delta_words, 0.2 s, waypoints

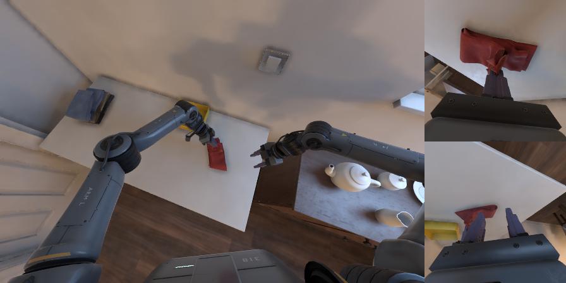R 211 675 161, -46 88 -9, 20 0 -98, 46. L 12 749 274, 47 85 -23, -2 27 96, 5. Base. Head -5 69. Camera 826, 0 93 36, 100 0 0

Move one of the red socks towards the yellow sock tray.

R left 1 away 1 tipright 1 L right 2 down 11 away 6 ccw 2 tipleft 1 close 5 B500500500
